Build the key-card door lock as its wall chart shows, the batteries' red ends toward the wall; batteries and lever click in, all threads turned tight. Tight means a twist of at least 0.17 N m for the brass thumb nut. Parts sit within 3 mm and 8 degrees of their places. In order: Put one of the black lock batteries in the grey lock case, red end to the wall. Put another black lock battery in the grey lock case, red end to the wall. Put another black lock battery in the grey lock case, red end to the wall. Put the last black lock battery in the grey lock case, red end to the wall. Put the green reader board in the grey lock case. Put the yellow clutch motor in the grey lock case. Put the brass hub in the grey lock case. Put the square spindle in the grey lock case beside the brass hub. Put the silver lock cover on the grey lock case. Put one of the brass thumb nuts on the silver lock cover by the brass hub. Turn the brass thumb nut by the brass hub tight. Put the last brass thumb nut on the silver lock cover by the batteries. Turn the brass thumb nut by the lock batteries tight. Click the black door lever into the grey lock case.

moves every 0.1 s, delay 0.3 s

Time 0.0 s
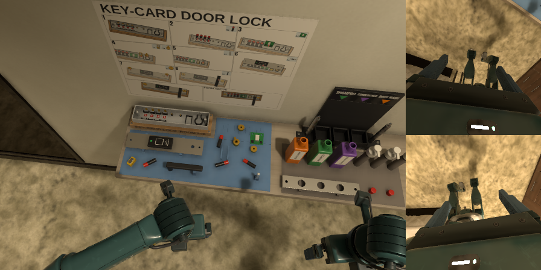C564 R572679261500600500600500508110e641639237 L487698273500600499600500507110e423655236

hold
B501501500
B503504499
B506507498
B510511496
B513515495
B516519494
B519522494
B521525493
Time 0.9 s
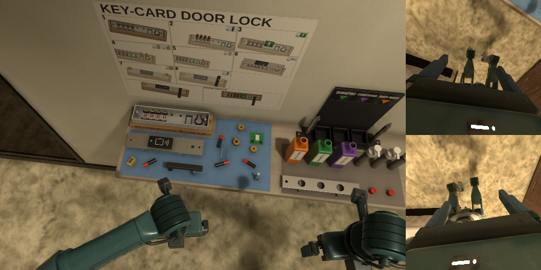C564 R569679262500600500600500507110e639639239 L485698275500600500600500507110e421655239

B524527492
B526530491
B528533490
B530535489
B532537489
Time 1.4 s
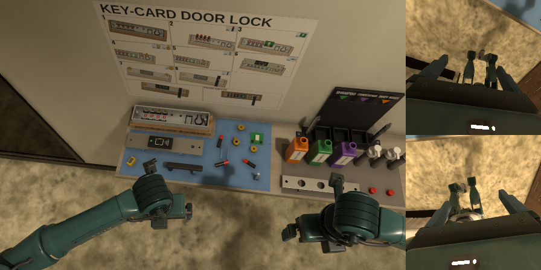C564 R558679272500600500600500504110e625639247 L474698287500600500600500504110e407655254

B533538488
B534539488
B535540488
B535540488
B535540487
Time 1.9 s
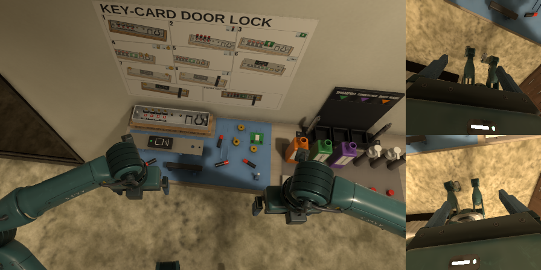C564 R543679285500600500600500501110e611639256 L460698303500600500600500501110e393655270

B535540488
B535540488
B534539488
B532537489
B530535489
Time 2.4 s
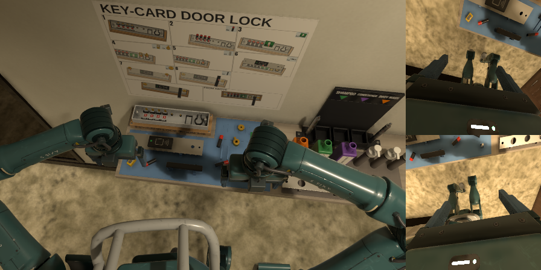C564 R524679303500600500600500496110e589639273 L442698325500600500600500496110e372655298

B528533490
B527531490
B525529492
B522526492
B520523493
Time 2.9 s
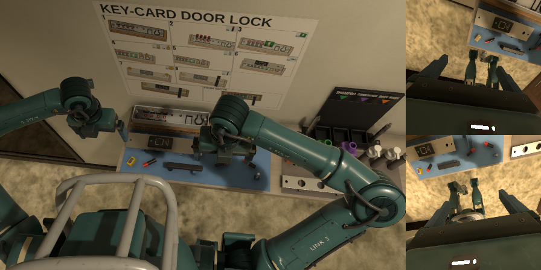C564 R511679317500600500600500492110e576639283 L430698342500600499600500492110e360655315

B517519494
B514516495
B510512496
B507508498
B504505499
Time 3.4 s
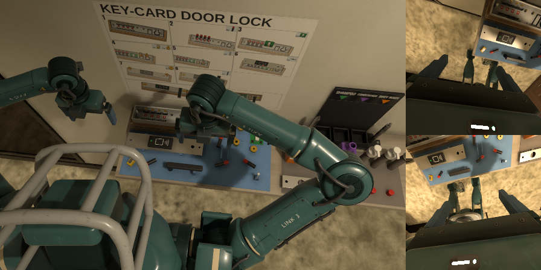C564 R500679329500600500599500489110e564639293 L420698356500600499599500489110e349655332

hold
hold
hold
hold
hold
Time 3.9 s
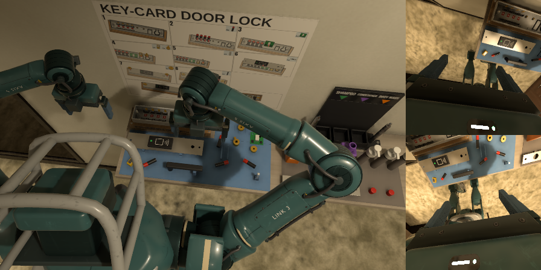C564 R498679331500600500599500489110e562638295 L417698360500600499599500489110e347655335

R504507501499506500460 L494504503500499500500
R510517503497514501460 L487509506501497500500
R519532506494526502460 L476518510502495500500
R527544508493536503460e519522492 L467524514502494500500
R532552508492542504460e523528487 L460529518502492500500
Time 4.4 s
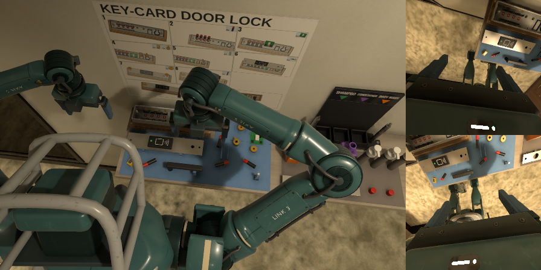C564 R498679331500600500599500486105e562639295 L417699360500600500599500489110e347655335

R533554508493544505460e524533483 L459529519503491500500
R534555509493545506460e525538480 L458530518504491500500
R533555509495546507464 L459529518503492500500
R533555509496546508500 L462527517503493500500
R533555509498545509500e519550467 L467524514502494501500
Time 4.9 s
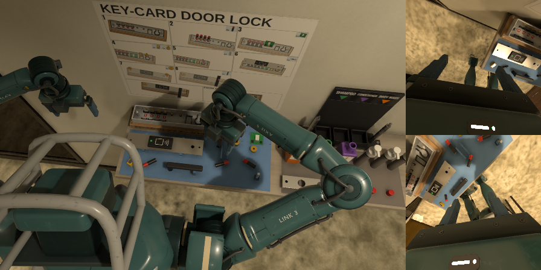C564 R512702335490599490571500430060e572652290 L400711367500600503600500501110e335665328

R534555509500545509500 L477516510502495501500
R533554508501545509500 L486509506
R530549508502541508500 L493505503501499500500
R526542507503535506500 L497502501
R519530505503525504500
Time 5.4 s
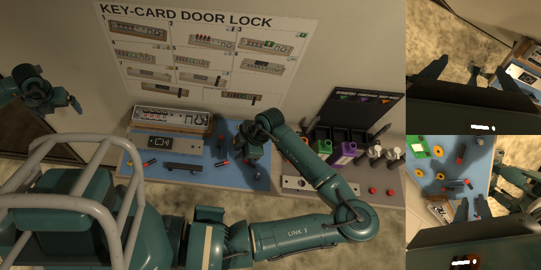C564 R529730340469595501497500400024e583675275 L382724375499600508599500513110e327673319

R511518503502516502500
R505508502502508501500
hold
hold
R500500500
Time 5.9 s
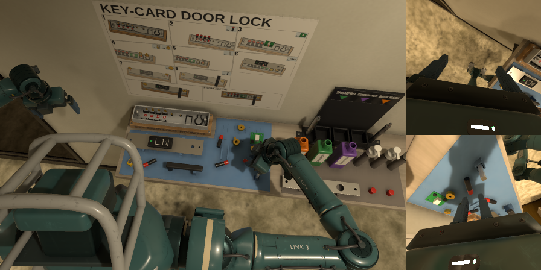C564 R540749344465591522445499416024e584684262 L380725376499600509599500514110e327674318

hold
hold
R500508502499500499500
R500516504
R500519503
R500517501
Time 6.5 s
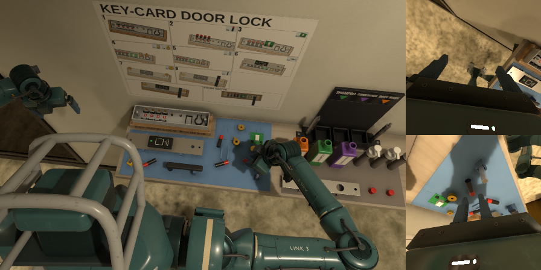C564 R541751344465591524443500418024e584685262 L380725376499600509599500514110e327673319

R500513500
R500509500
R500504500
hold
hold
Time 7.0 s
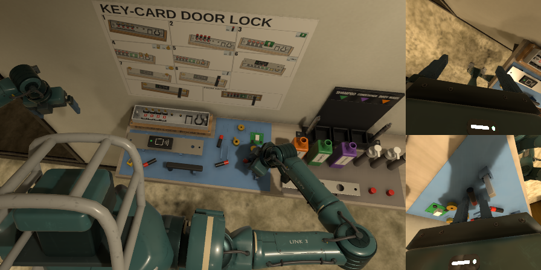C564 R541759345466591523443500418024e584684266 L380725376499600509599500514110e327673319

R500500500500500500483
hold
hold
hold
hold
hold
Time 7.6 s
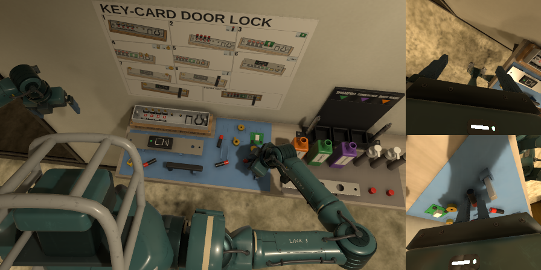C564 R541759345466591524443500418014e584684266 L380725376499600509599500514110e327673319

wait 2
R497492501500501500500
R492484504500503500500
R476478513500508500500
R460477521500513500500
R449480526500516500500
R444483528501518500500
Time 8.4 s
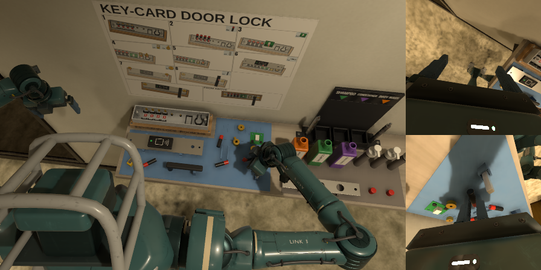C564 R538755346467591525440500420013e584683268 L380725376499600509599500514110e327674319

R441486528501519501500
R441488528501519501500
R441490528501519501500
R441491529501520500500
R442492529500520500500e450490562
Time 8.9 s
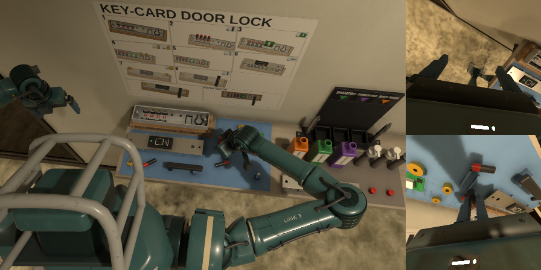C564 R514746358475591532421500438013e579675290 L380725376499600509599500514110e327673319

R442493529500520500500e443491557
R441495529501520500500e437494551
R440496529501519501500e434498543
R441498529501519501500
R442499528501519500500
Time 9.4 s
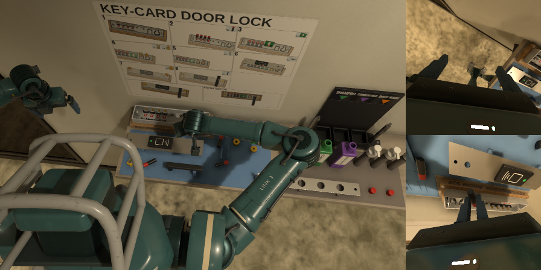C564 R480742374489591540404500472013e549669328 L380725376499600509599500514110e327673319

R447502525501517500500
R455505521501515500500
R471509515501510500500
R485509509501505500500
R496506504
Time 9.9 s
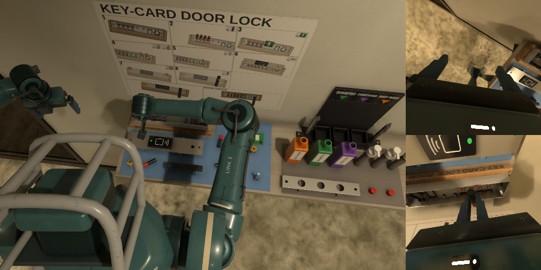C564 R451742388502591541400500504013e515673342 L380725376499600509599500514110e327674319

R500502501
R501501500
hold
hold
hold
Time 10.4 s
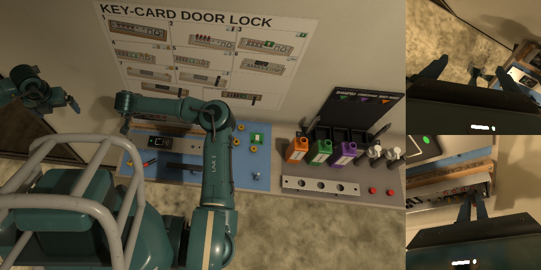C564 R445745391505591542401500511013e510675342 L380725376499600509599500514110e327674318

hold
R505494497500499500500
R513489494500496500500
R529489487499491500500
R544493479499486500500e555487488
R555498474499483500500e567488480
R557502472498482500500e569493473
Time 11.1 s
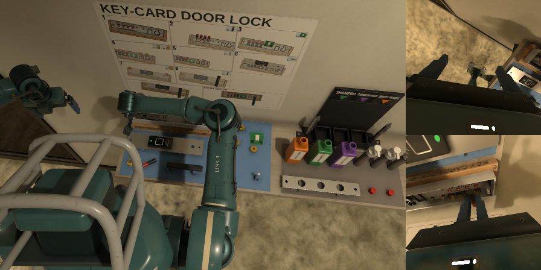C564 R450742388502591542400500505013e517672341 L380725376499600509599500514110e327674318

R557506472498481500500e566498467
R558507471498481500500
R558508471499481500500
R557509472499481500500
R558510472499481499500
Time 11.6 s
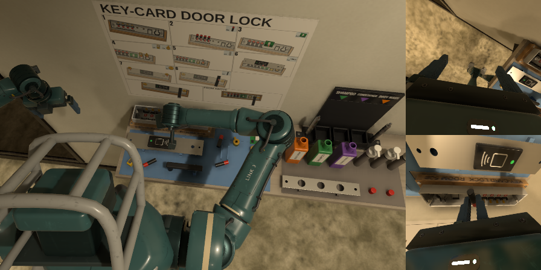C564 R476742376490591540403500476013e545669331 L380725376499600509599500514110e327673318

R557511472499482499500e541509441
R557512472499482499500
R556512472499482499500
R556513472498481499500
R555513473498481500500
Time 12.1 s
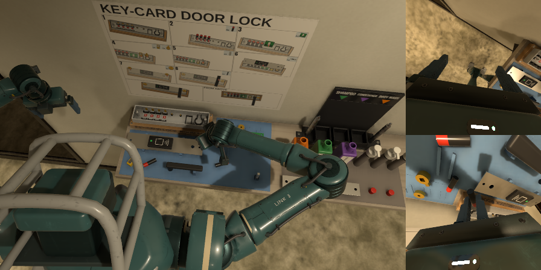C564 R506747362478591534416500446013e573674303 L380725376499600509599500514110e327674318

R551514475499483500500
R543513478500486499500
R530513485500490499500
R518511492499493499500
R509510496
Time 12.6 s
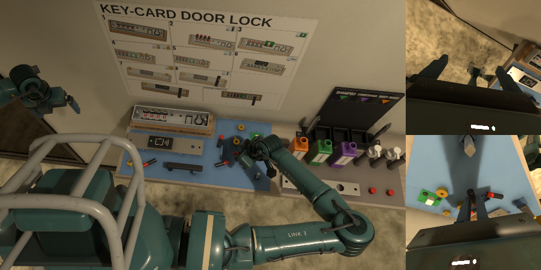C564 R534754348469592525437499423013e584682272 L380725376499600509599500514110e327674318

R503507499
R501505500
R500503500
hold
hold
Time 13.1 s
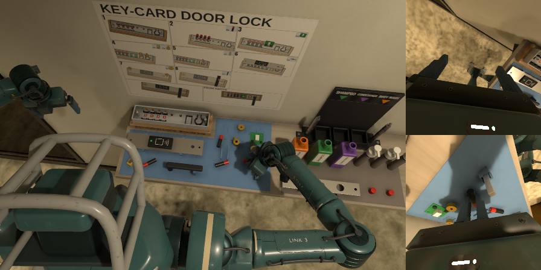C564 R541759345468592521443499418013e584684267 L380725376499600509599500514110e327674318

R499501500500500500510
R499501500500500500506
hold
hold
hold
